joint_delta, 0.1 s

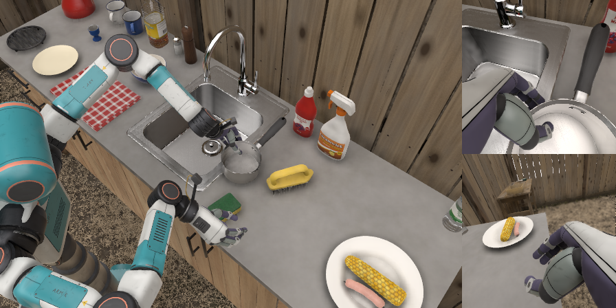R joints 106 32 -100 116 -139 97 -15, 598 -72 1077, 67 32 -67, 43 -90 0, 30, tips 15 25 122, 21 70 123, 4 70 123, -12 71 119, -28 72 108. L joints -54 137 37 100 73 -55 159, 622 291 951, 46 -34 -82, -12 -94 32, 30, tips 15 -25 122, 21 -70 123, 4 -70 123, -12 -71 120, -27 -73 107. Torso joints 376. Camera 592 -570 2079, 0 59 -80, 100 -5 -4

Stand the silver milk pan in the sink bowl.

R500501500502500501501500t500501500i500500500m500500500r500500500l500500500 L501499499503498500502499t500500500i500501500m500500500l500499500
